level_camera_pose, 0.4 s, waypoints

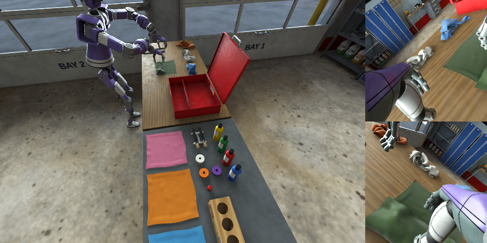R -263 807 1523, 1 100 0, 96 -1 28, 61, tips 14 8 124, 21 84 125, 4 86 125, -12 86 122. L -243 776 1749, 0 100 0, -99 0 17, 40, tips 15 -19 124, 21 -74 125, 3 -74 125, -12 -75 121. Base. Camera 1734, -1 76 64, 100 2 0
R434702631501600500596499528061t500500500i500500500m500500500r500500500 L439694687500600500401500517040t500500500i500500500m500500500r500500500 B500500500

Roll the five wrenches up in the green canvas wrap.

R434702626501600500598499521074t501493500i500507500m500506500r500505500 Lt501500500i500501500m500501500
